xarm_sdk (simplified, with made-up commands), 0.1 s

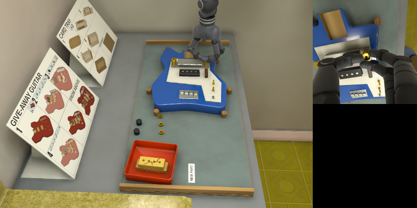R 750 -412 82, -1 -1 -100, -100 -2 1, 0, tips 0 -16 159, 15 17 162, -15 -2 155. Base. Camera 490 762 911, 29 -68 -67, -93 -35 -5
arm.set_servo_cartesian([750.3, -411.9, 81.6, 179.4, -0.4, -89.0])
arm.set_gripper_position(1)
arm.move_thumb(0.0, -15.5, 158.6)
arm.move_index(15.2, 16.9, 161.7)
arm.move_middle(-15.2, -2.4, 154.9)
base.move(0.0, 0.0, 0.0)

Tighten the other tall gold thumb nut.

arm.set_servo_cartesian([749.6, -411.3, 81.9, 179.4, -0.1, -85.3])
arm.set_gripper_position(0)
arm.move_thumb(0.0, 1.5, 147.7)
arm.move_index(15.2, -3.1, 151.7)
arm.move_middle(-15.2, -6.2, 152.7)
base.move(-0.1, 0.0, 0.0)
